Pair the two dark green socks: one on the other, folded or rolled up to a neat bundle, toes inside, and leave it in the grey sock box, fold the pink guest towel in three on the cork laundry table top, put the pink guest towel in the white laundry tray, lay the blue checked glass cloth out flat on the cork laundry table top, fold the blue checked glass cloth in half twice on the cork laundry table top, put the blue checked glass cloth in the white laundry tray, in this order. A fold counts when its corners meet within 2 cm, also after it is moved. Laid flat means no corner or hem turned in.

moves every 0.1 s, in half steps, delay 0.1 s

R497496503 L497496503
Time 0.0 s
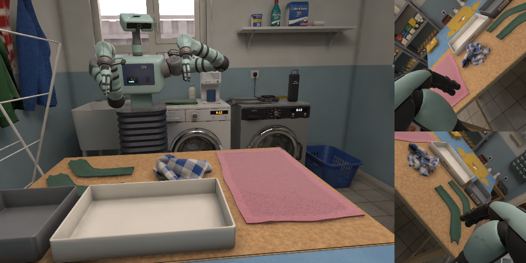C515 R404523524500600500515500401081t513490603i518589604m503590605e392540584 L489513550500600500485500599081t513510603i518411604m503410605e539494618

B500505500
B502519500
B503533500
B504541500
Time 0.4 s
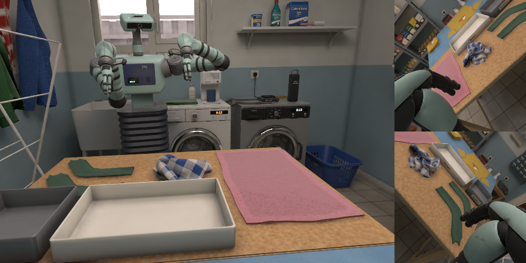C515 R407523524501600500515500401081t513490603i518589604m503590605e396540585 L492512550501600500485500599081t513510603i518411604m503410605e543494618

R518496502 B503539500
B502529500
hold
hold
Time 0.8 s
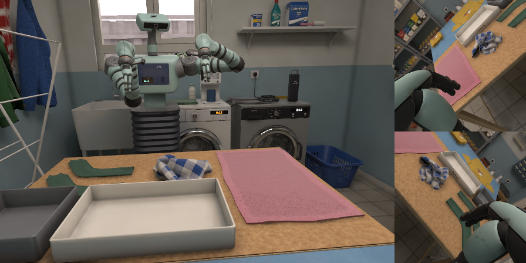C515 R427522526498600500515500401081t513490603i518589604m503590605e412540586 L512514551498600500484500599081t513510603i518411604m503410605e559494619

hold
hold
hold
hold
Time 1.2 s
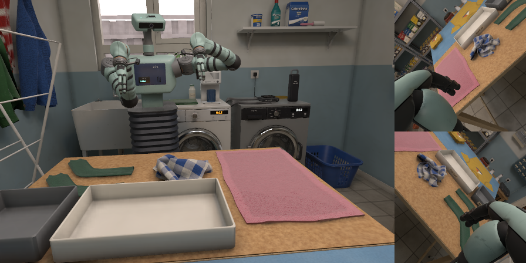C515 R422523525500600500515500401081t513490603i518589604m503590605e411540586 L506512551500600500485500599081t513510603i518411604m503410605e559494619

L507500502
hold
R490498502
hold
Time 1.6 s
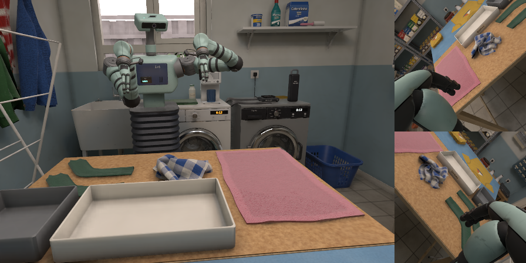C515 R424522525500600500515500401081t513490603i518589604m503590605e412540586 L509513551500600500484500599081t513510603i518411604m503410605e559494619

R499498503 L499498503
R503508501e494512494 L503508501e503496503
R501528497503500501500e495530491 L500524500e506494504
R498554494504500501500e497548491 L497536499e507506502
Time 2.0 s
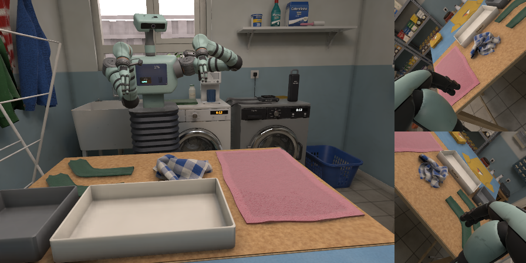C515 R424525525500600500515500401081t513490603i518589604m503590605e411541585 L509515551500600500485500599081t513510603i518411604m503410605e559494619

R498574490506500500500e493562492 L497546499502500499500e506520500
R498584488506500500500e487568492 L497550499e506528500
R498580490507500502500e488566491 L498546501e506530498
R500570494506500500500e497558491 L499538503e505532496
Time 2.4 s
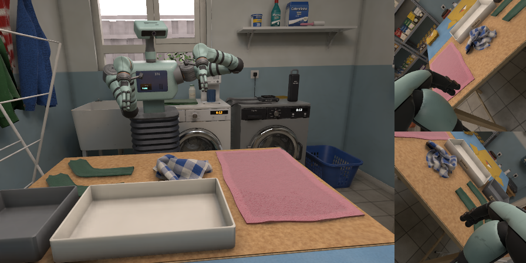C515 R424543523499600506515506401081t513490603i518589604m503590605e409554584 L509527550500600501485499599081t513510603i518411604m503410605e561497620

R501564496506500500500e501556491 L497532503e504534494
R500568494506500500500e499558492 L497534503e504534494
R499572492507500502500e495560491 L499538503e504536494
R499572492507500502500e497560491 L497536503e504536494
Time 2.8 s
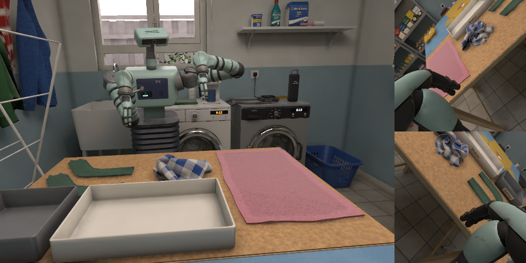C515 R424559521498599511515511402081t513490603i518589604m503590605e409568583 L509536550500600501485499599081t513510603i518411604m503410605e562504619

R497572492506500500500e499560492 L497532503e504534494
R498568494506500500500e504558492 L497528503e504534494
R499550498504500501500e516548490 L498516505498500501500e504532494
R500524500e512526491 L498502505
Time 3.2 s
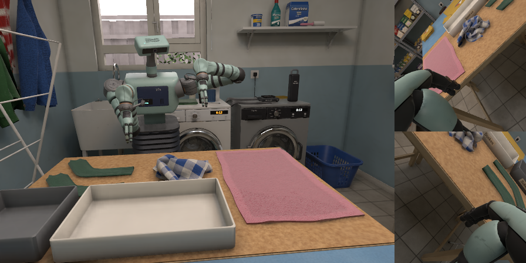C515 R424575519498599516515516403081t513490603i518589604m503590605e410581582 L509543551500600501485499599081t513510603i518411604m503410605e563512618

R499502503 L498494505
hold
hold
hold
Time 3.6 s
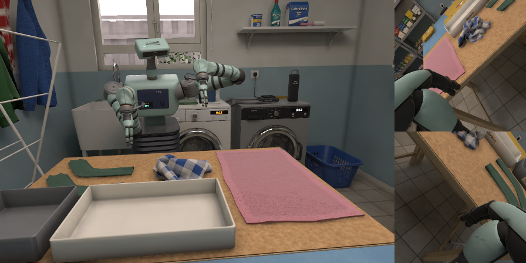C515 R425576519498599516515516402081t513490603i518589604m503590605e413584581 L508543551500600500485500599081t513510603i518411604m503410605e564513619

hold
R507496495500494500500
R529482487494476500500
R564464477485446501500
